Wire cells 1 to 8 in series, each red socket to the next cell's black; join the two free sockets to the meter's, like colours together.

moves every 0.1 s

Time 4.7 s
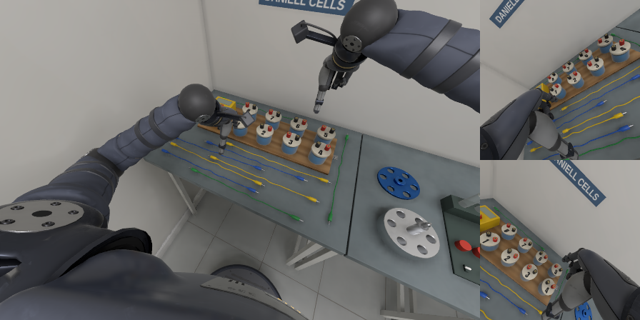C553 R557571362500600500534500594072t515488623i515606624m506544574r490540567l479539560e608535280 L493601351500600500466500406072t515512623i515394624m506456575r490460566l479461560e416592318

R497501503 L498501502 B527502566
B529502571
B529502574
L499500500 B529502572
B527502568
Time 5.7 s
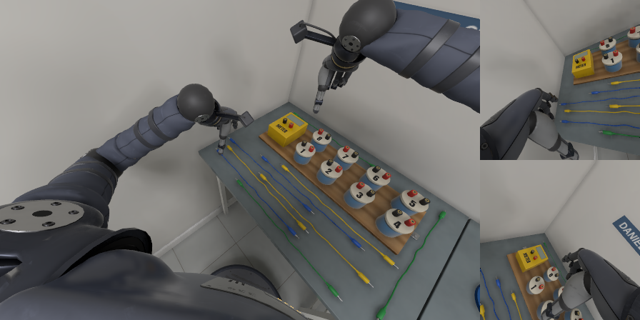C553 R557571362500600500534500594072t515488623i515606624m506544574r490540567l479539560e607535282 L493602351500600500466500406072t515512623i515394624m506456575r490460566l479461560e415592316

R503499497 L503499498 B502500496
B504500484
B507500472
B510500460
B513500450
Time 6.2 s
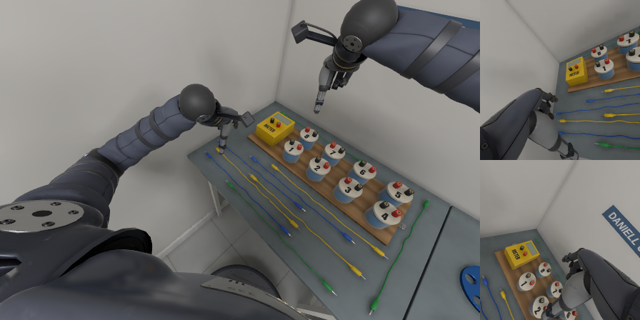C553 R557571362500600500534500594072t515488623i515606624m506544574r490540567l479539560e606535284 L493602351500600500466500406072t515512623i515394624m506456575r490460566l479461560e413592314

R503501500 L502500500 B515500441
B517499433
L502499499 B519499427
B520499423
R501500500 B520499420
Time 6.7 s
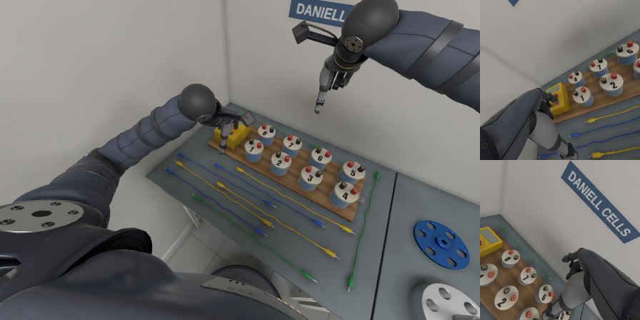C553 R557571362500600500534500594072t515488623i515606624m506544574r490540567l479539560e605535285 L494602351500600500466500406072t515512623i515394624m506456575r490460566l479461560e412592313

B521499418
B521498419
B520498421
B518499427
B517499434
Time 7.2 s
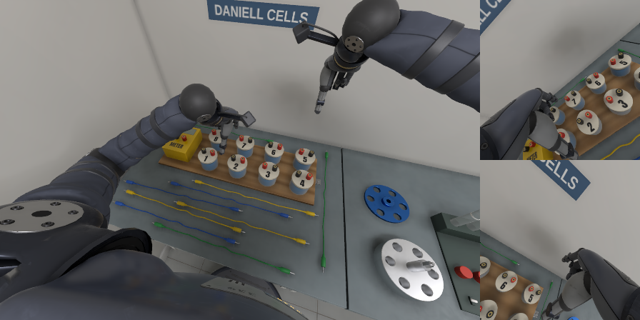C553 R557571362500600500534500594072t515488623i515606624m506544574r490540567l479539560e605535284 L493602351500600500466500406072t515512623i515394624m506456575r490460566l479461560e412592313

R498499499 B515499441
B513499450
B510499462
L499500499 B508500473
R498499500 L498500499 B505500485
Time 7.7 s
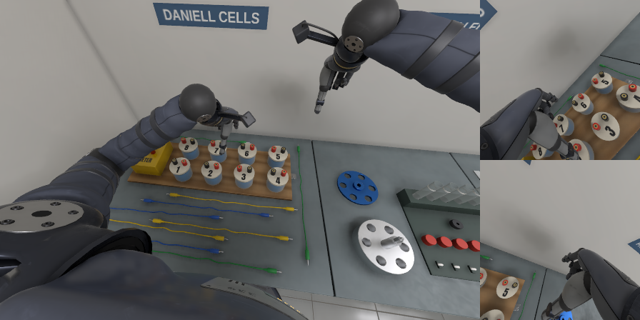C553 R557571362500600500534500594072t515488623i515606624m506544574r490540567l479539560e606535283 L493602351499600500466500406072t515512623i515394624m506456575r490460566l479461560e414592316

R496499500 L497500499
hold
hold
hold
hold
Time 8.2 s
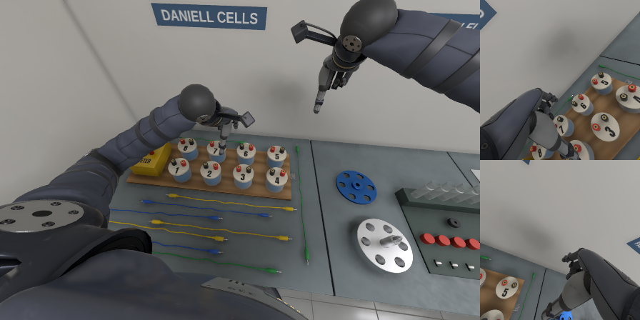C553 R557571362500600500534500594072t515488623i515606624m506544574r490540567l479539560e607535283 L493602351500600500466500406072t515512623i515394624m506456575r490460566l479461560e415592316

hold
hold
L499499500
hold
hold
hold
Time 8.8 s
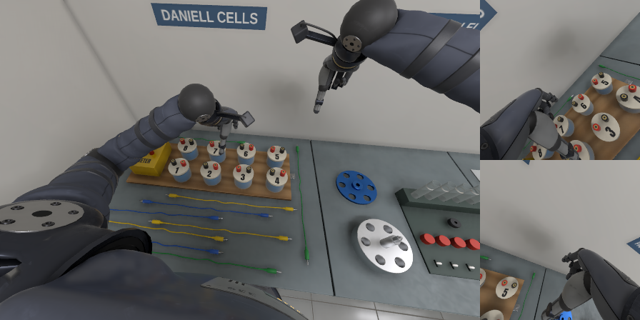C553 R557571362500600500534500594072t515488623i515606624m506544574r490540567l479539560e607535283 L493602351500600500466500406072t515512623i515394624m506456575r490460566l479461560e415592316

R498501500500500502500
R494504499500501506500
R489506497499501510500e504506498
R484508495498502515500e504505498
R479509494498503520500e506509497
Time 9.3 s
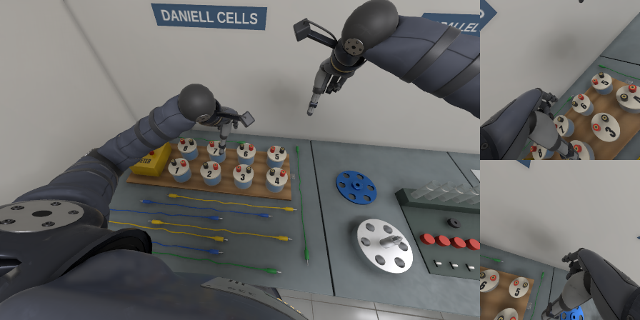C553 R552574361486599499535506593072t515488623i515606624m506544574r490540567l479539560e608537283 L493602351500600500466500406072t515512623i515394624m506456575r490460566l479461560e415592316

R474510493497505525500e507512496
R469508491495506529500e508515495
R467504489493508534500e509516494
R465498488491510538500e510516492
R465492487488513542500e511520491 Le500501500
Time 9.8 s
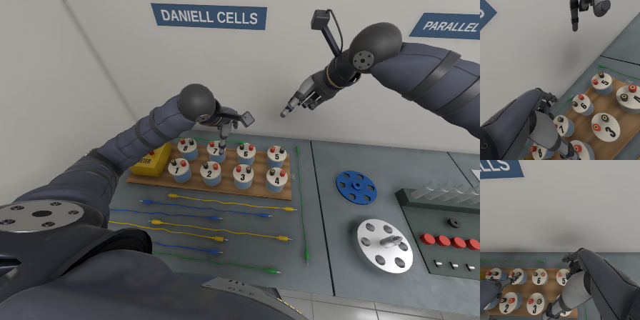C553 R533575356434575494535537586072t515488623i515606624m506544574r490540567l479539560e613544280 L493601351500600500466500406072t515512623i515394624m506456575r490460566l479461560e415592317

R468484488484515546500e512523489
R472476489480517549500e512521488
R480470491476518552500e512525486
R489462496473519555500e511527485
R501457501470520557500e511525483
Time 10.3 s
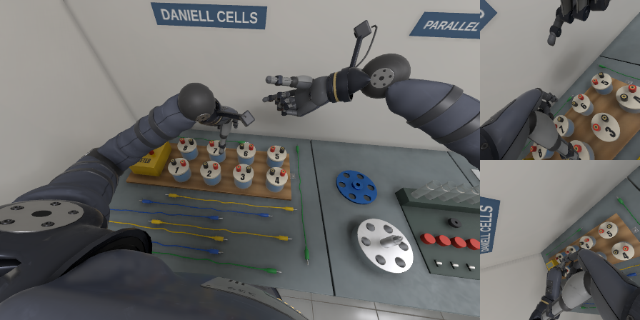C553 R519558351401493510499585553072t515488623i515606624m506544574r490540567l479539560e619557273 L493601351500600500466500406072t515512623i515394624m506456575r490460566l479461560e415592316

R513457505468519557500e510524483
R524459509467518558500e508524483
R534464513466517558500e507524483
R543471515467515558500e505523484
R549479515469514557500
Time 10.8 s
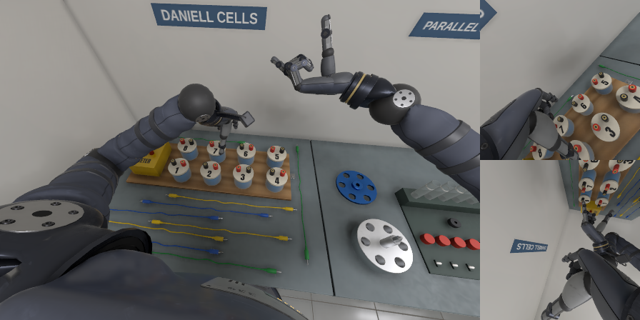C553 R535536359459435563422562513072t515488623i515606624m506544574r490540567l479539560e623568265 L493602351500600500466500406072t515512623i515394624m506456575r490460566l479461560e415592316

R553489514470514556500
R554499511471514554500
R553510508473514553500e501518487
R551520504474514551500e501516487
R547529499474514549500
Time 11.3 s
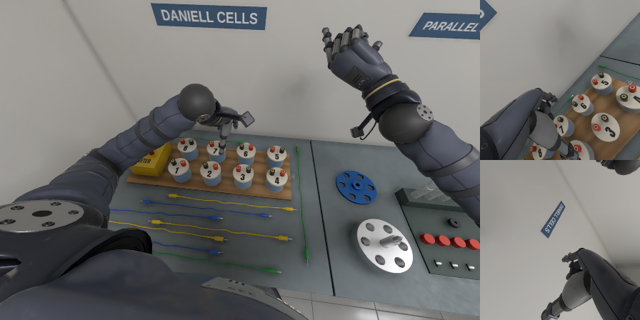C553 R566539366531477592406478526072t515488623i515606624m506544574r490540567l479539560e625577257 L493602351500600500466500406072t515512623i515394624m506456575r490460566l479461560e415592316

R542536493474515547500
R536542487475515545500
R529546482476516542500e499514488
R523548478476516539500e500511489
R517547473477516536500e500510489
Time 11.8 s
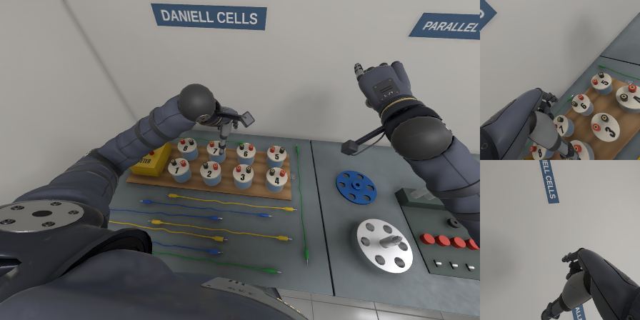C553 R585565358543552574456440567072t515488623i515606624m506544574r490540567l479539560e625585250 L493602351500600500466500406072t515512623i515394624m506456575r490460566l479461560e415592316

R512545469477516532500
R508542467478516528500
R505538465479515525500
R502534465481514521500
R500529465482513518500
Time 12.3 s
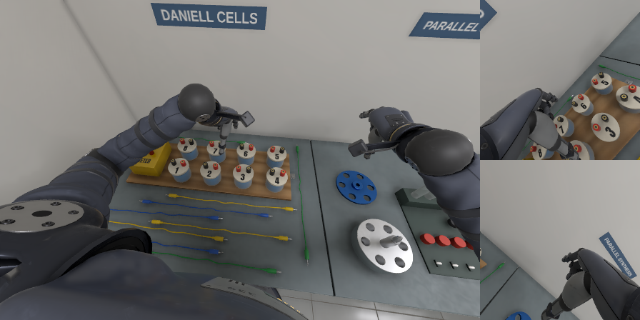C553 R588588339521591536506462592072t515488623i515606624m506544574r490540567l479539560e624590244 L493601351500600500466500406072t515512623i515394624m506456575r490460566l479461560e415592316

R499525467483512515500
R499520469485511512500
R499516473486510509500
R499512477488508507500
R498510481491506506500
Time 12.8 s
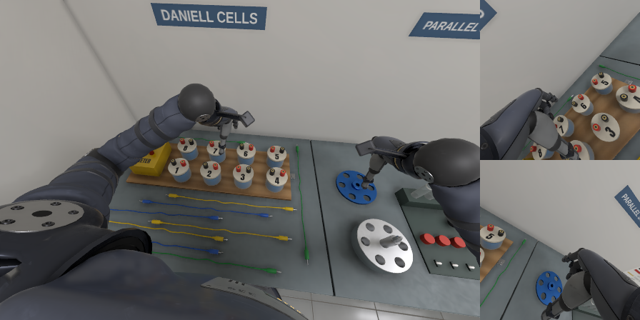C553 R587599322504600507530492595072t515488623i515606624m506544574r490540567l479539560e624592241 L493601351500600500466500406072t515512623i515394624m506456575r490460566l479461560e415592316

R499507485493504504500
R500504490495503502500
R500502495
hold
R500500500500500500500
hold
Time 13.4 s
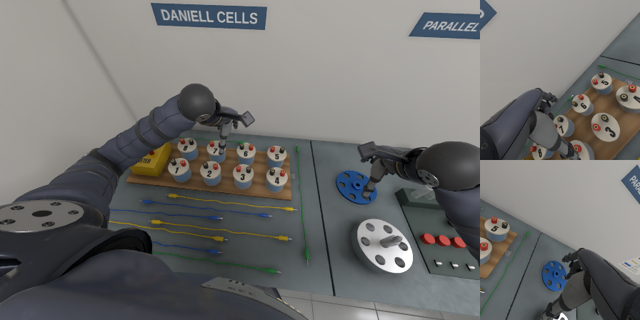C553 R587602317500600500534500594072t515488623i515606624m506544574r490540567l479539560e624593240 L493602351500600500466500406072t515512623i515394624m506456575r490460566l479461560e415592316

hold
L490500506t500494502i500506502
L478501513500500501500t500488502i500511502
L465503520501499502500t500489501i500512501
L457504525502497503500t500490499i500511497
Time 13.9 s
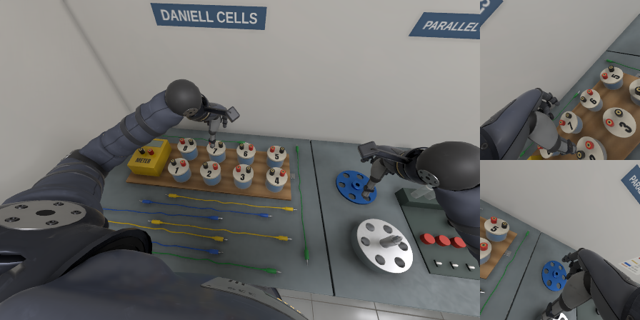C553 R587602317500600500534500594072t515488623i515606624m506544574r490540567l479539560e624593240 L482602358498600501467500406054t515500625i515407626m506456575r490460566l479461560e407589313

L454506528502497504500t500492495i500510491
L454508528501497505500t500490489i501513483
L455511528502497505500t501488484i501510486
R500500500 L455513528502497505500t501490487i501509492
L455514527502497505500t501488492i501509498
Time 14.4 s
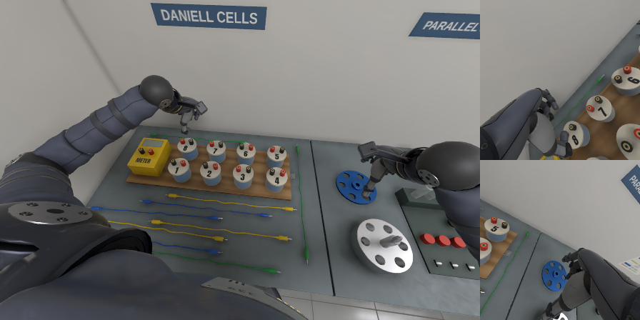C553 R587602317500600500534500594072t515488623i515606624m506544574r490540567l479539560e624593240 L457608373489599503472500404027t517483608i517426608m506456575r490460566l479461560e392581304

L455515527502496505500t500490497i501512499
L456518527502496506500t501489499i501505500
L456519527502497506500i501505500
L457520526502497505500t500504499i500502499m500500499r500500499l500500499
L457521526501497505500t500504500i500502500m500500499r499500500l501500500
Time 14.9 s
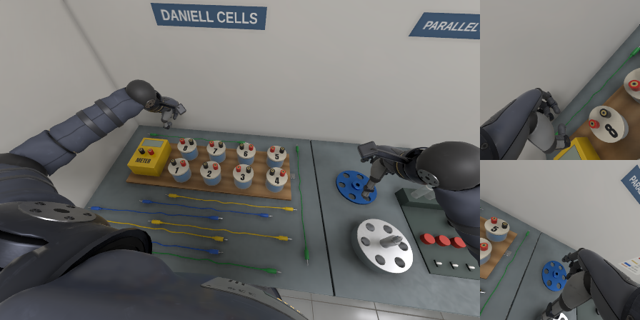C553 R587602317500600500534500594072t515488623i515606624m506544574r490540567l479539560e624593240 L433618387479598505478500402014t517474606i518435607m506456574r490460566l479461559e386576299

L458522525501497505500t500500501m500501500r499500500
L459523525502497505500t500497500m500500501r500500501
L459525525502496506500t500495500
L459527525501496506500t500498499i500503499m500500499r500500499l500500499
L461528524501497505500t500498500i500501500m500500499r500500499l499500500
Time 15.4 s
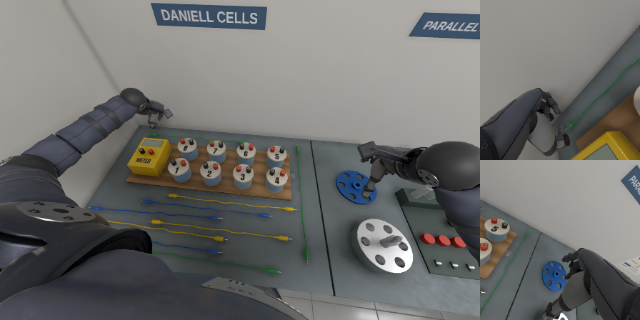C553 R587602317500600500534500594072t515488623i515606624m506544574r490540567l479539560e624593240 L410631400469595504484499401009t517471606i518437608m506457574r490460566l479461559e389580300

L462530524502497505500t500498499i500502499l500500499
L466533521502497505500t500499500i500499500m500500501l501500500
L471535518501498504500l501500500
L481531512501499503500
L491524507
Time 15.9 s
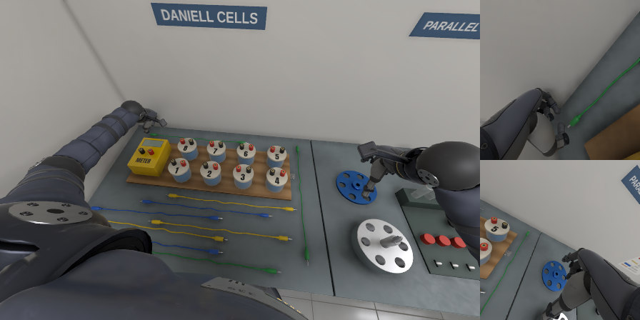C553 R587602317500600500534500594072t515488623i515606624m506544574r490540567l479539560e624593239 L394648409463593504488499401008t517470606i518436608m506457574r490460566l479461559e397587305

L498514503
L499505501
L500501500
hold
hold
L501507498
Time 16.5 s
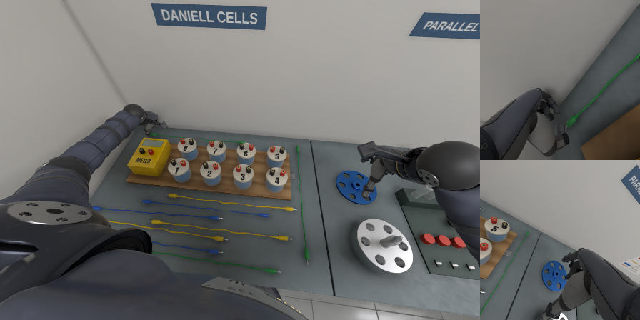C553 R587602317500600500534500594072t515488623i515606624m506544574r490540567l479539560e624593240 L394651410463593505488500401008t517470606i518436608m506457574r490460566l479461559e399588306

L501515497
L501517498
L500514499
L500511500
L500508500
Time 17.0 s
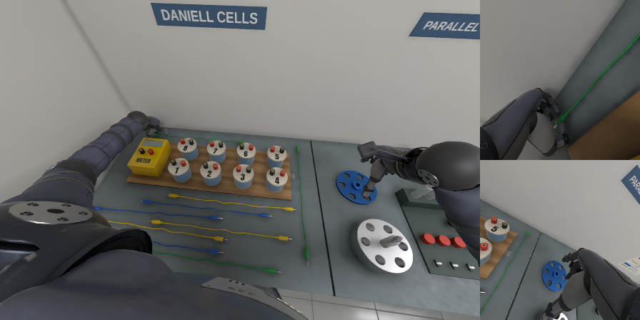C553 R587602317500600500534500594072t515488623i515606624m506544574r490540567l479539560e624593240 L394658409463593504488500401008t517470606i518436608m506457574r490460566l479461559e401591306

L500504500
L500503499
hold
hold
Lt500496500i500504500
Lt500495500
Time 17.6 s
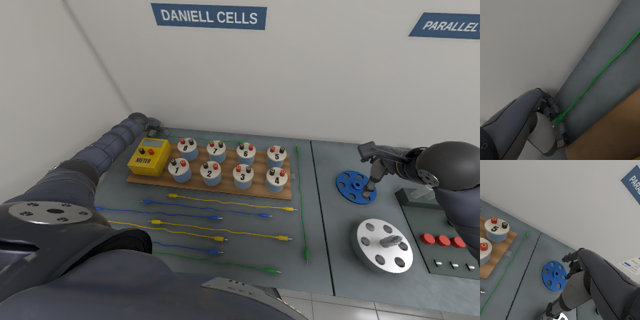C553 R587602317500600500534500594072t515488623i515606624m506544574r490540567l479539560e624593240 L394659409463593505488500401007t517469606i518437607m506457574r490460566l479461559e402592306

Li500504501
Li500504501
Li500504501
Lt500502499i500501499
Lt501498498i501503498m500500498r500500498l500500499
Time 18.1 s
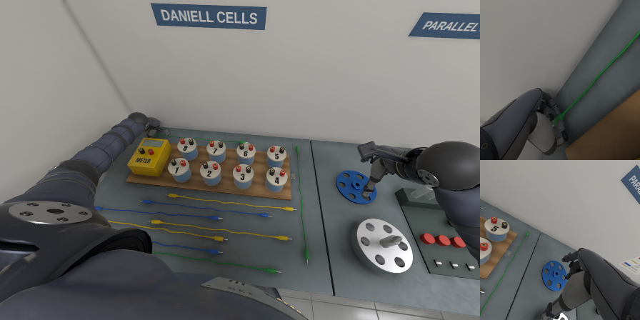C553 R587602317500600500534500594072t515488623i515606624m506544574r490540567l479539560e624593240 L394659409463593505488500401003t517466606i518440608m506457574r490460566l479461559e402592306

Lt501495497i501506497m500500497r500500497l500500497
Lt501494497m500500497r500500497
Lt501494498i501506498m500500497r500500497l501499497
Li501507498m500500497r500500497
Lm500500497r500500497l501499498
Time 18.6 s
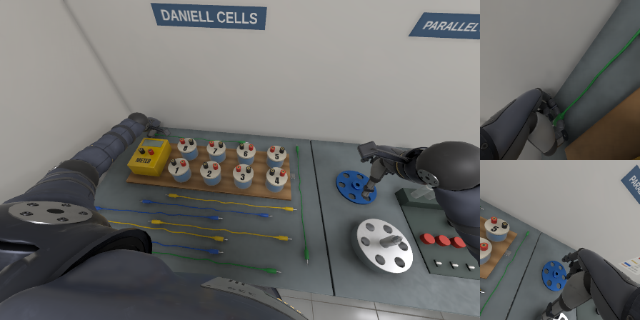C553 R587602317500600500534500594072t515488623i515606624m506544574r490540567l479539560e624593240 L394659409463593505488500401001t518465606i518441607m506457570r490460561l479460555e402592306

L500502500t500493497i501507497m500500497r500500497l500500498
Lm500500497l500500498
L500501499m500500497r500499497l500500498
L502495498
L505486496500501499500t501493497m500499498l500499499e488491496
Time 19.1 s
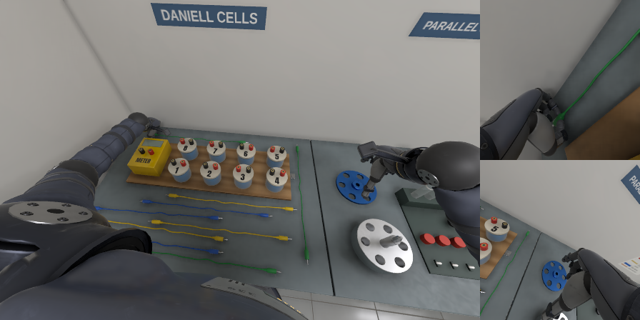C553 R587602317500600500534500594072t515488623i515606624m506544574r490540567l479539560e624593240 L394659408463593504488500401001t517465606i518442608m506457565r490459557l479460552e401592306

L508476495500501496500t501494497i501506497m500499498r500499499l500499499
L510471493499501493500t501495498
L511472492497503488500t500498499i500503499m500499499r499498499
L510475493497504484500t500497499r499499500
L509477494497504482500i501505498
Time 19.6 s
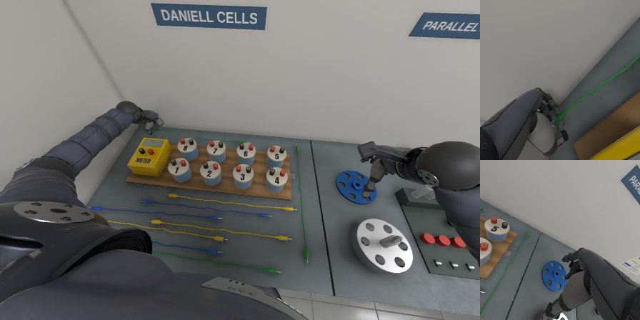C553 R587602317500600500534500594072t515488623i515606624m506544574r490540567l479539560e624593240 L400645405479598504484500401002t518465606i518441608m506455563r490458556l478459551e393584302

L509478494496504481500i501504498
L510477493496504481500t501496498
L511477492496504482500t501495498i501505497r500499500
L512478492495504482500t500497499i500503498
L513480492495504482500m500500501
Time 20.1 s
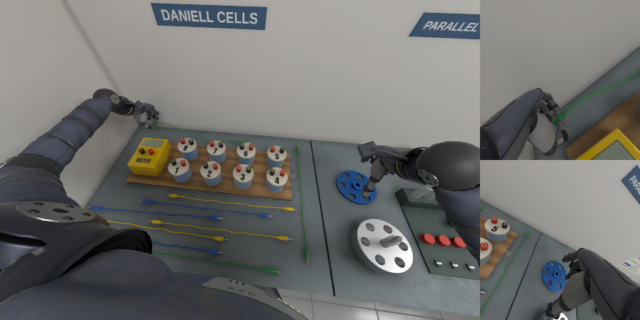C553 R587602317500600500534500594072t515488623i515606624m506544574r490540567l479539560e624593240 L407634401512599497477500403002t518465606i518442608m506455563r490457556l478459551e389580301

L514481491495504482500r500500501l500500501
L514482490495504482500m500501502
L515482490495504482500r500501501
L516484489494504482500
L518486489494504483500
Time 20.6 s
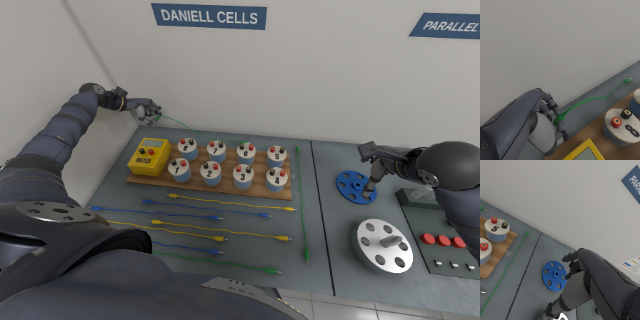C553 R587602317500600500534500594072t515488623i515606624m506544574r490540567l479539560e624593240 L416623396543589486469500405002t517465606i518442608m506456565r490458558l478459552e390581301

L519489488493504483500
L519493487493504483500
L520495486493504483500
L521498486493504483500
L521500486493504483500
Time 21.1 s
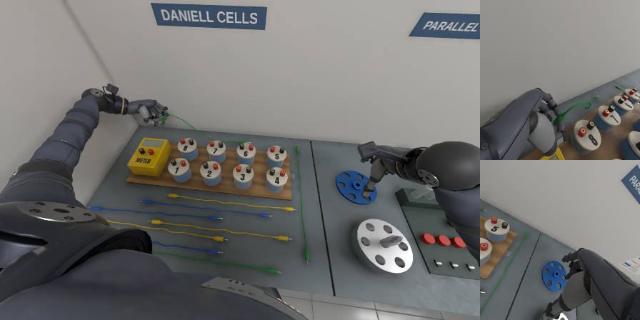C553 R587602317500600500534500594072t515488623i515606624m506544574r490540567l479539560e624593240 L428619388567569473462500407002t517465606i518442608m506456565r490458558l478459552e393586301

L522502486492505483500
L521504486492505483500
L522507486492504484500
L522510486493503485500
L518513489495502490500
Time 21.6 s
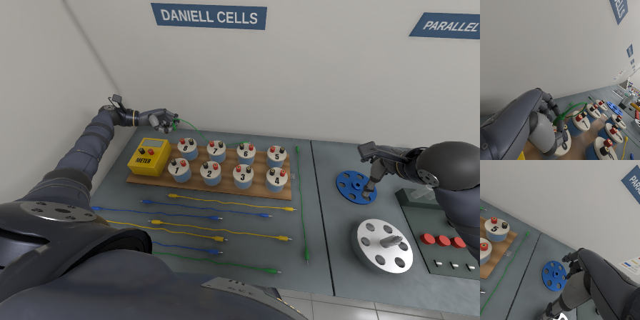C553 R587602317500600500534500594072t515488623i515606624m506544574r490540567l479539560e624593240 L440621380581541459455500411002t517465606i518442608m506456565r490458558l478459552e399594301

L511514493498501496500
L505510496499501499500
L502505498
L500501500500500500500
L500500500
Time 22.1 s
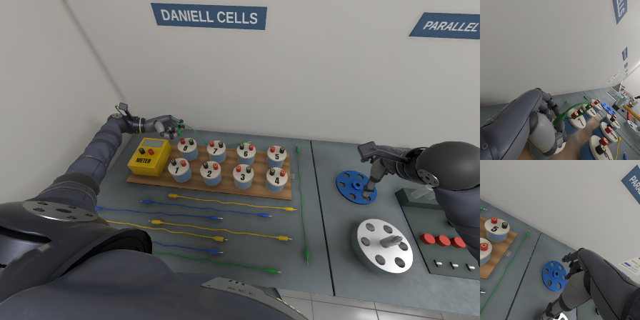C553 R587602317500600500534500594072t515488623i515606624m506544574r490540567l479539560e624593240 L443625378583537457454500411002t517465606i518442608m506456565r490458558l478459552e402597301

hold
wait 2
L500502500500500499500t501496498i501505497
L500504500499500498500m500499499r500499499
L500504500499500498500t501495498l500500499
L500503500i501505498m500499498r500499498
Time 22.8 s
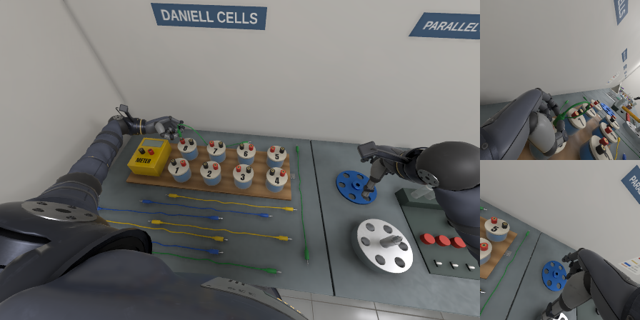C553 R587602317500600500534500594072t515488623i515606624m506544574r490540567l479539560e624593240 L443626378583535457454500411002t518465606i518442607m506455564r490457557l478459552e403598301

L500503500
L500503500
L500502500
L500502500
hold
